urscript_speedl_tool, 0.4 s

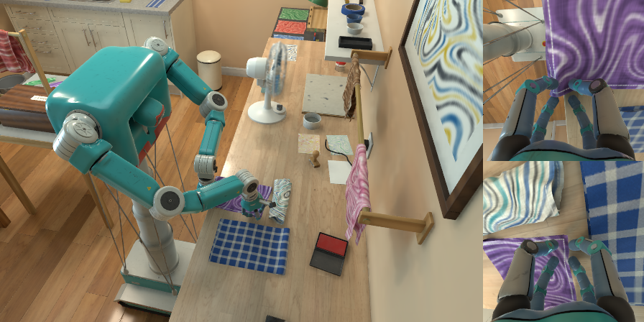R 49 1078 844, 18 97 13, -93 21 -30, 25, tips 0 -19 123, 19 0 123, 0 19 123, -19 0 123. L -136 1079 899, 0 100 0, 87 0 49, 25, tips 0 19 123, 19 0 123, 0 -19 123, -19 0 123. Base. Camera 2011, 0 69 73, 100 1 0

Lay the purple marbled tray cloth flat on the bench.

speedl(in_tool([0.011, -0.002, -0.051, 0.00, 0.00, 0.00]), a=5) # right
rq_move(182) # right
set_thumb([0.000, -0.010, 0.000]) # right
set_index([0.012, 0.000, 0.000]) # right
set_middle([0.000, 0.011, 0.000]) # right
set_ring([-0.011, 0.000, 0.000]) # right
speedl(in_tool([-0.022, -0.004, -0.047, 0.00, 0.00, 0.00]), a=5) # left
rq_move(181) # left
set_thumb([0.000, 0.011, 0.000]) # left
set_index([0.012, 0.000, 0.000]) # left
set_middle([0.000, -0.012, 0.000]) # left
set_ring([-0.011, 0.000, 0.000]) # left
set_base([0.000, 0.000, 0.000])
